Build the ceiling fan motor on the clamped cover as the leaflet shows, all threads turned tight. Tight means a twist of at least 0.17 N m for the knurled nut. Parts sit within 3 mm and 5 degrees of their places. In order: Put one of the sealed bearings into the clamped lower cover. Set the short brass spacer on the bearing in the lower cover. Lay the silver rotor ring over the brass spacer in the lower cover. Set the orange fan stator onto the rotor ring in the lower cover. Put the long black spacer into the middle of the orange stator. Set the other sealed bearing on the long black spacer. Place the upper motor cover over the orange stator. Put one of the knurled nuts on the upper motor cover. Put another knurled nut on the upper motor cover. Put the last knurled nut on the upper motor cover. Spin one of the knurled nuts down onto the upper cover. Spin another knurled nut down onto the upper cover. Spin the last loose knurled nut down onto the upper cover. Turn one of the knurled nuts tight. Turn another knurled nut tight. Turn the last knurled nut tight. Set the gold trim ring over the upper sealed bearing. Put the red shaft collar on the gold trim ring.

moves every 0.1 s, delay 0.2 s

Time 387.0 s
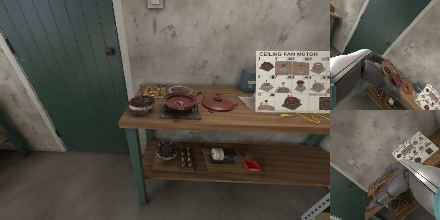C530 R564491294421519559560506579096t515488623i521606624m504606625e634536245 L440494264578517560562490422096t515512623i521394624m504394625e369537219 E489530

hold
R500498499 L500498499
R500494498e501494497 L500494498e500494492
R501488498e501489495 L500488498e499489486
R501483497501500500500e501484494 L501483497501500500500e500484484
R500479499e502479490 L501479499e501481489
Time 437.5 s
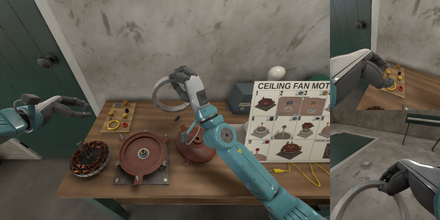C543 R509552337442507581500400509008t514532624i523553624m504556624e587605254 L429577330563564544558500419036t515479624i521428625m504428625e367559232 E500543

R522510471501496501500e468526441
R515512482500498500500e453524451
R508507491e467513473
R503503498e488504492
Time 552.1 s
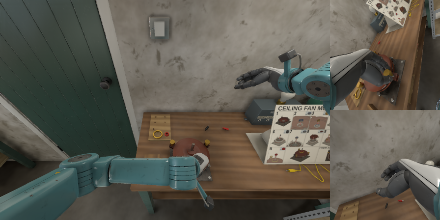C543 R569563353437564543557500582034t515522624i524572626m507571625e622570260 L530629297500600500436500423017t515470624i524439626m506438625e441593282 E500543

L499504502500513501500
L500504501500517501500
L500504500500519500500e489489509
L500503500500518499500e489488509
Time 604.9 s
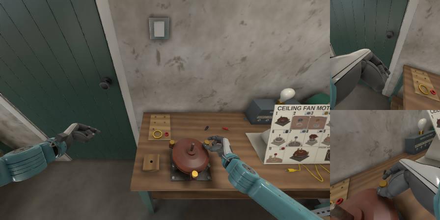C543 R550633335438558553565499576017t516525624i516571625m506543574e607600234 L428608329562564545558500419000t521456580i518452624m506456574e366557235 E500543

R505499502500481501500
hold
Rt500500499
R501500501t501500500
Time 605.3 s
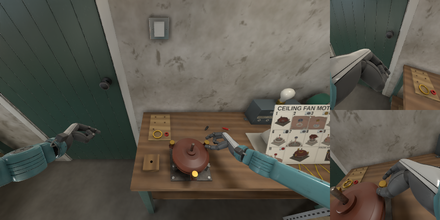C543 R551633334422557524529500596019t515523625i516571625m506543574e622581245 L428608329562564545558500419000t521456580i518452624m506456574e366557235 E500543

Rt500503500i499499500
Rt500504500i499496500
R500501500t500505500
Rt500505500i500495500
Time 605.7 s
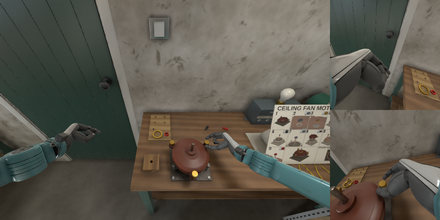C543 R551633335421557524529500596018t515524624i515571625m506543574e622581245 L428608329562564545558500419000t521456580i518452624m506456574e366557235 E500543

R500501500t500504500i500495500
R500501500t500501500i500495500
R499501500500501500500i500499500
R497501498500512500500t501512497i502489497m500500499
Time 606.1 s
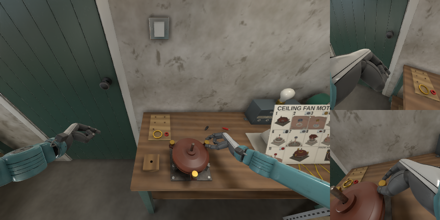C543 R551633335422557524529500596011t515528625i515566626m506543574e622581245 L428608329562564545558500419000t521456580i518452624m506456574e366557235 E500543

R496501496500525499500t502524492i504478492m500500497
R497500495500534499500t504533486i506469486
R498500496500537500500m500500497e451550471
R498500496500537500500i505468485m500500497e442546479
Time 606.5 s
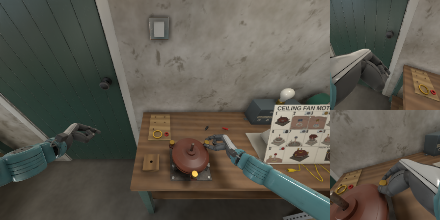C543 R550634334432558545556500583007t514532624i516564625m506543572e613595235 L428608329562564545558500419000t521456580i518452624m506456574e366557235 E500543

R498500496500537500500i506468485m500500497e434541486
R497500496500537500500m500500497e429534494
R497499497500536500500t504529488i504469486m500500497e430525502
R498499498500525500500m500500497 L500500500
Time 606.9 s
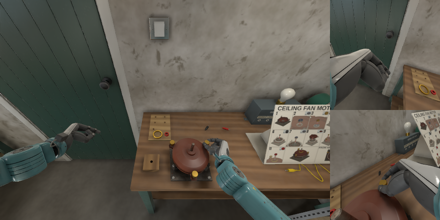C543 R550634334464558573590500544007t515532624i516564625m506544568e587612229 L428608329562564545558500419000t521456580i518452624m506456574e366557235 E500543

R499499498501511499500t505530487i505468485m500500497
R501499498501503499500m500500497
Rm500501498
hold
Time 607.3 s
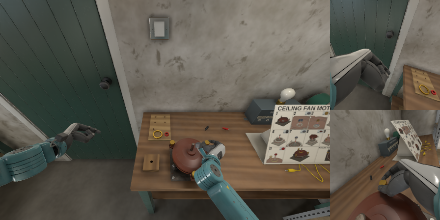C543 R550634334482557580598500522007t515532624i515564625m506544565e574615230 L427608329562564545558500419000t521456580i518452624m506456574e366557235 E500543

R500499498500504500500
R499500498500515500500e483502514
R498500498500520500500
R498499498500513500500e484501513
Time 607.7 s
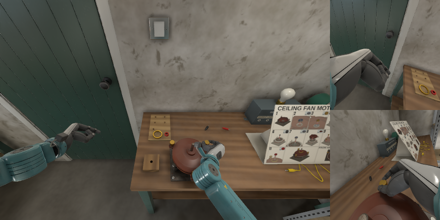C543 R550634334486557581598500517008t515532624i515564625m506544563e572616230 L427608329562564545558500419000t521456580i518452624m506456574e366557235 E500543

hold
hold
hold
Rt505526490i505473489m500501499
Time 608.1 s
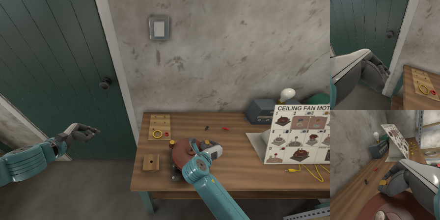C543 R550634334499557582600500502007t514532624i515564625m506545563e566616235 L428608329562564545558500419000t521456580i518452624m506456574e366557235 E500543

Rt502511497i502488497m500500499
Rt500499500i500501500m500499500
Rt500499500m500499501
Rt500499500i500501500
Rt500499500i500501500
Rt500496500i500504500
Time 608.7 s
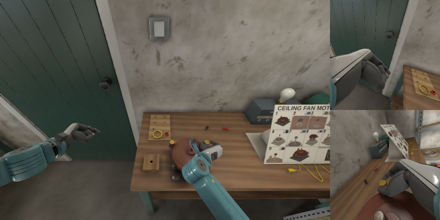C543 R550633334499557582600500501011t514529624i515567626m506544563e566616235 L427608329562564545558500419000t521456580i518452624m506456574e366557235 E500543

Rt501493499i500505499m500500505
Rt501495500m500499507
Ri500501500m500499507
Rm500500506
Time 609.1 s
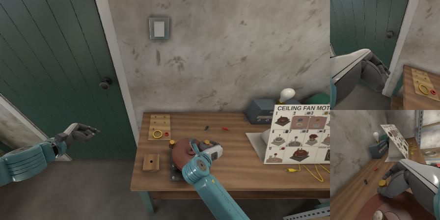C543 R550633334499557582600500502019t515524624i515571625m506544568e566616235 L427608329562564545558500419000t521456580i518452624m506456574e366557235 E500543

R500499500
Ri500499500
R503499500500487500500
R506499501499470500500m500500501
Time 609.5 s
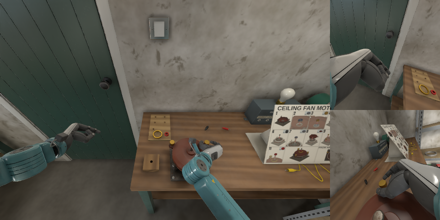C543 R550633334498557582600500502019t515523624i515571626m506543573e566616235 L427608329562564545558500419000t521456580i518452624m506456574e366557235 E500543

R507499501500459500500e578480486
R506499502500457500500e584468495
R504500503500456500500e580457505
R503500504500456500500e572449514
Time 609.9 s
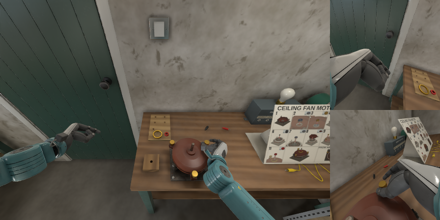C543 R551633334460558571587500550019t516523624i515571625m506543574e593609231 L427608329562564545558500419000t521456580i518452624m506456574e366557235 E500543

R503500504500456500500e561444525
R504501504499458500500
R505500503499471501500t498498501
hold
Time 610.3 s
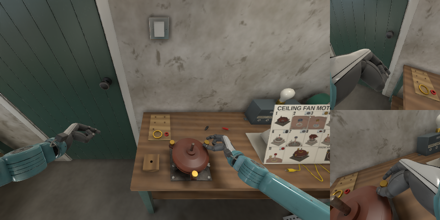C543 R550633335426558534542500591017t516525624i515571625m506543574e618587241 L427608329562564545558500419000t521456580i518452624m506456574e366557235 E500543

R501499500500497500500
hold
Rt501501500
hold
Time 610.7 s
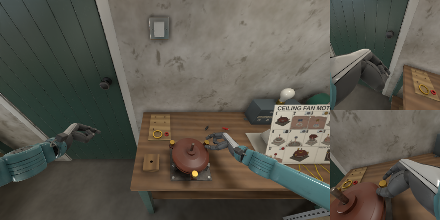C543 R551633335422558526531500595019t515523625i515571625m506543574e622582244 L428608329562564545558500419000t521456580i518452624m506456574e366557235 E500543

hold
R500501500
hold
hold
hold
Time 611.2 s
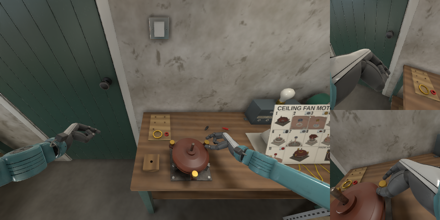C543 R551633335422558526532500595019t515523625i515571625m506543574e621582244 L427608329562564545558500419000t521456580i518452624m506456574e366557235 E500543

R500501500t500506500i500495500
Rt500507500
R500501500t500507500i500495500
R500501500t500506500i500494500
Rt500500499i500494500
R499501500500502500500t500508497i501493498
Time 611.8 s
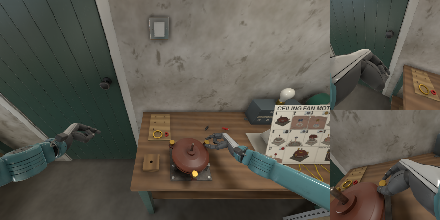C543 R551633334422558526531500595011t515529625i515566626m507543574e621583244 L427608329562564545558500419000t521456580i518452624m506456574e366557235 E500543

R497501499500513500500t501521492i503482493m500500497
R497501496500525500500t503533487i505472487
R498500495500532500500t504534485i505470486m500500497
R498500496500534500500t505532487m500500497
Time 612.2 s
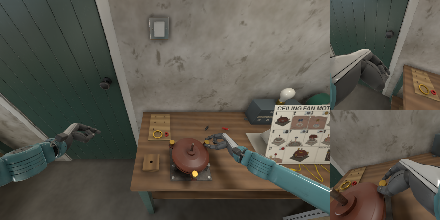C543 R550634334426558535542500591008t514531624i516564625m507543573e616591238 L427608329562564545558500419000t521456580i518452624m506456574e366557235 E500543

R498500497501534500500i504468485m500500497e444543479
R498500497501532500500m500500497
R499499498500521500500m500500497
hold
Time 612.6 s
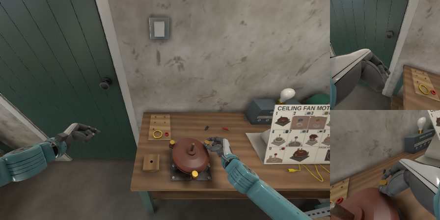C543 R550634334446557561575501566007t514532624i517565626m507543569e601605230 L428608329562564545558500419000t521456580i518452624m506456574e366557235 E500543

Rt507531487m500500497
hold
Rm500500497
R501500499501505499500
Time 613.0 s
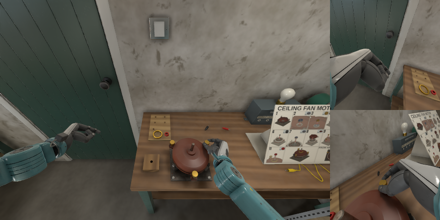C543 R550634334458557570586501551007t514532624i516565626m507544566e591610228 L428608329562564545558500419000t521456580i518452624m506456574e366557235 E500543

R499500499501515499500
R498500499500522499500m500501499e457515503
R498500499500524500500e457512509
R498501499500525500500e465507517
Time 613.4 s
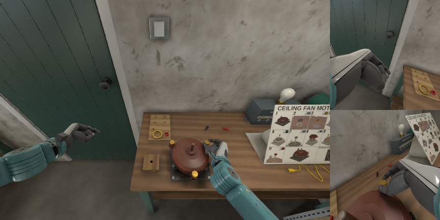C543 R550634334467557575592500540007t514532624i516565626m507544563e581614228 L427608329562564545558500419000t521456580i518452624m506456574e366557235 E500543

R497501499500525500500e471503525
R498500499500520499500e480501523
hold
R501500497t509530487
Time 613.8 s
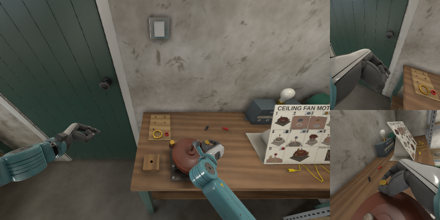C543 R550634334494557582600500507007t514533624i516565626m507544563e568616236 L428608329562564545558500419000t521456580i518452624m506456574e366557235 E500543

hold
hold
R500500497499508500500
R499500497499514500500
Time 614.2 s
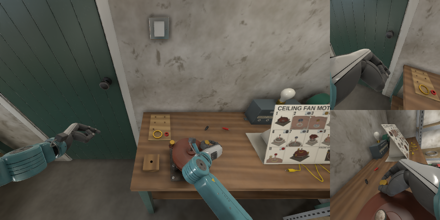C543 R550634334498557582600500502007t514533624i517564626m507544563e568616237 L428608329562564545558500419000t521456580i518452624m506456574e366557235 E500543

R499500497500512500500
hold
hold
hold
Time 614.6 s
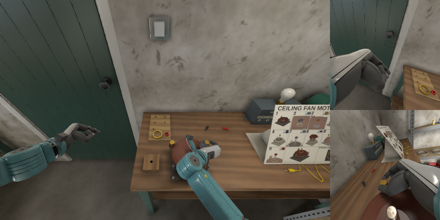C543 R550634334509557582599500489007t514533624i517565626m507544563e561616239 L428608329562564545558500419000t521456580i518452624m506456574e366557234 E500543

hold
R500500497499508500500
R499500497499514500500
R499500497500512500500
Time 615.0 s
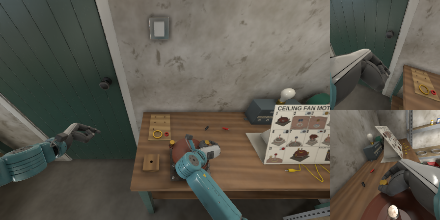C543 R550634334510557582599500488007t514533624i517564626m507544563e559616240 L428608329562564545558500419000t521456580i518452624m506456574e366557234 E500543

Rt510530487
hold
hold
hold
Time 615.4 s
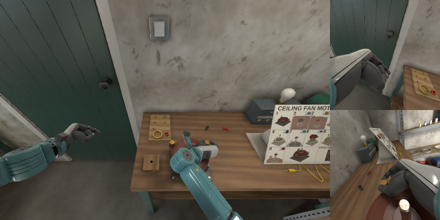C543 R550634334519557580597501476006t515533624i517564626m507544563e555615242 L428608329562564545558500419000t521456580i518452624m506456574e366557234 E500543

Rt505524491i503477490
R499499495499500500500t501508498i500492498
Rt500499500i499500500
R499498496t499499500i499501500
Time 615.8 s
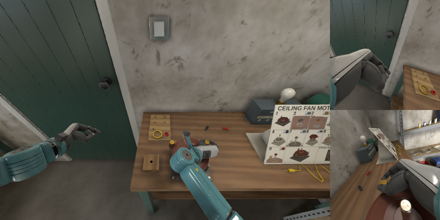C543 R550634334520557579597500475007t518532624i519563626m507544563e554615243 L427608329562564545558500419000t521456580i518452624m506456574e366557234 E500543

R499499497t500499499i500501499
Rt500500499i500501499
Rt499495499i499505499m500500502
Rt498494500i498506500m500499506
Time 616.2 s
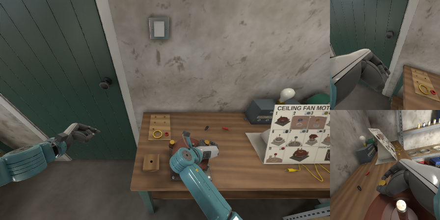C543 R550634334520558579597500475012t518529624i517566625m507544563e554615243 L427608329562564545558500419000t521456580i518452624m506456574e366557235 E500543

hold
Ri499501500m500500506
Rt499500500i499499500m500500506
R500499500
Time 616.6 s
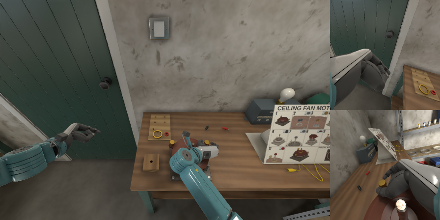C543 R550634334520558579597500475020t516523624i516572625m507544569e554615243 L427608329562564545558500419000t521456580i518452624m506456574e366557235 E500543

R501498500500497500500
R504499500500482500500e532503486
R506500500500466500500m500500501e562501474
R508500500500457500500e580493472
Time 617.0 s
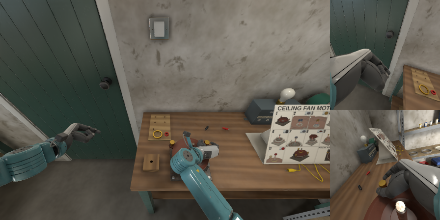C543 R550633334512558581599500485019t515523624i515571625m507543573e560616240 L428608329562564545558500419000t521456580i518452624m506456574e367557235 E500543

R506500501500454500500e585481479
R505500502500454500500e587469489
R505500503500454501500e583457500
R505500503500454501500t499499501e575447512
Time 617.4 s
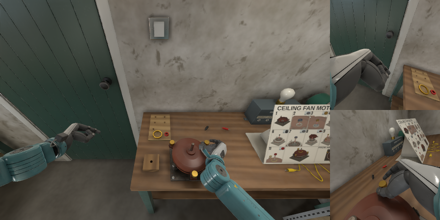C543 R551633334462558572588499547018t516524624i515571625m507543574e593609233 L428608329562564545558500419000t521456580i518452624m506456574e366557235 E500543

R504500504500457501500t498498501
R504499502500473500500t498497501
R503499501
R501500500500498500500
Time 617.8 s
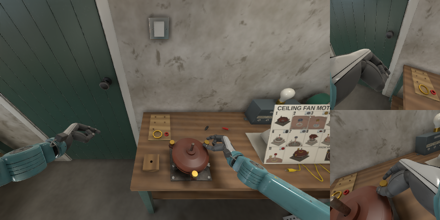C543 R551633334429557541550500586018t516524625i515571625m507543574e617590238 L427608329562564545558500419000t521456580i518452624m506456574e366557235 E500543

hold
Rt499498500
Rt500506500i500495500
R500501501
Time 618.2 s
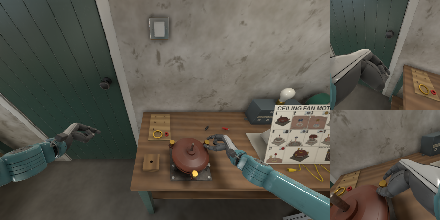C543 R551633334429557540549500587018t515524625i515571625m507543574e617589239 L427608329562564545558500419000t521456580i518452624m506456574e366557235 E500543

R500502501i500495500
Rt500505500i500495500
Rt500500499i500495500
Rt500506498i501494498
R499501499500507500500t501519494i503483494m500500498
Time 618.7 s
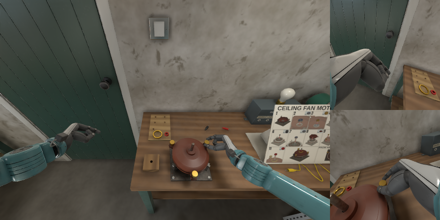C543 R551633334429557540549500587011t515529625i515565626m507543574e617590239 L428608329562564545558500419000t521456580i518452624m506456574e366557235 E500543

R497501497500519500500t503531488i505473488m500500497
R497500496500528500500t503533486i505470487m500500497e464536483
R497500496500532500500t504532486i505470486m500500497e454539486
R497500497500533500500t505530487i505469485m500500497e446538490
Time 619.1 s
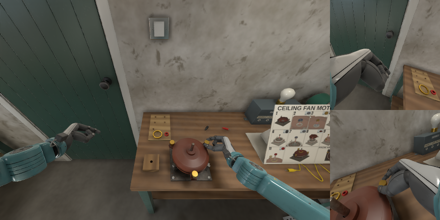C543 R551634334436557552563500578007t514531624i516564625m507543572e613594236 L427608329562564545558500419000t521456580i518452624m506456574e366557235 E500543

R498500498500534500500i504468485m500500497
R499500497500527500500t507528488m500500497
hold
R503500497500505499500t509527489m500500497
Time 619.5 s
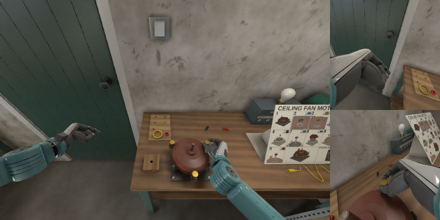C543 R550633334467557575592501539005t511534622i517566626m507544568e587612231 L428608329562564545558500419000t521456580i518452624m506456574e367557235 E500543

hold
Rm500500497
hold
hold
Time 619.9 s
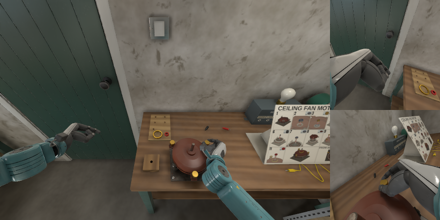C543 R550634334470557576593501536005t513534623i517564626m507544565e585612231 L428608328562564545558500419000t521456580i518452624m506456574e366557234 E500543

R503500496500508499500t508528488m500501499
R502500496500514499500e478506503
R501499496500511500500
R502499495500505500500
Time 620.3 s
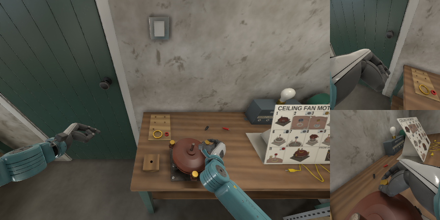C543 R550634334475557578595500530005t514534623i517564626m507544563e583613232 L428608328562564545558500419000t521456580i518452624m506456574e366557234 E500543

hold
hold
Rt509527488m500501500
hold
hold
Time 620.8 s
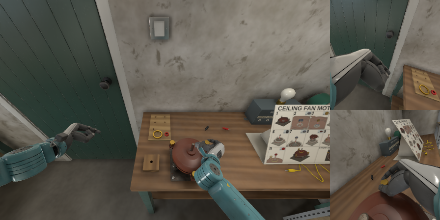C543 R549634335480557580597501524005t515534623i518564626m507545563e578614233 L428608328562564545558500419000t521456580i518452624m506456574e366557234 E500543

R502499495500508499500
R501499494500515500500t503528488
R500499493500512500500
hold
hold
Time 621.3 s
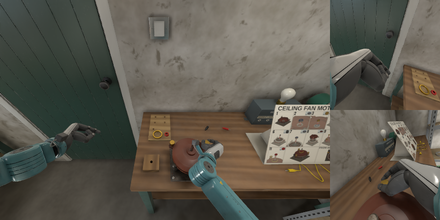C543 R550634335490557582599500511003t516535623i518562625m507545563e571615234 L428608328562564545558500419000t521456580i518452624m506456574e367557234 E500543

hold
hold
R502499492t502521492i502478491
R502498492t500507498i500492498
Rt500499500i500501500
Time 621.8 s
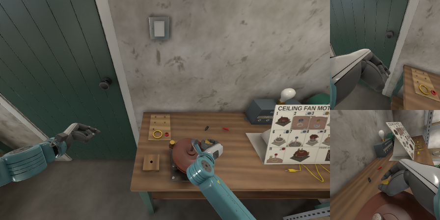C543 R550634335491557582599500511004t516535623i518562625m507545563e571616234 L428608328562564545558500419000t521456580i518452624m506456574e366557234 E500543

Rt500499500
Rt500500499i500500499
Rt499501499i500500499
Rt499496499i500504499m500499502
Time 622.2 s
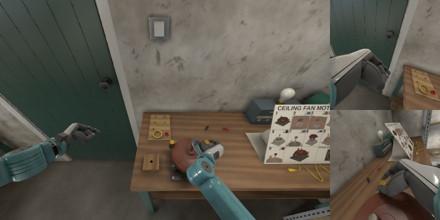C543 R550633334492557582600500510011t517530624i518566626m507545563e570616234 L427608329562564545558500419000t521456580i518452624m506456574e366557235 E500543

Rt499493500i499506500m500499505
Rt499492500i498507500m500500506
R500498500t499495501i498503500m500500506
R501491496t500498501i499500500m499500506
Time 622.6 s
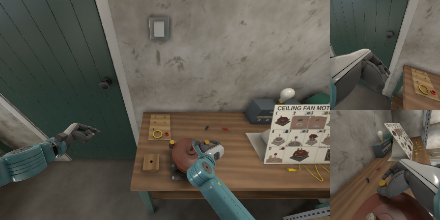C543 R550633334492557582600500510019t516524624i517572625m507544567e571616234 L427608329562564545558500419000t521456580i518452624m506456574e366557235 E500543

R501482492500499500500t500500501i499498500m499499505
R500473488500491499500e519497492
R498469485500482498500e536493489
R497472485499474498500e549487488
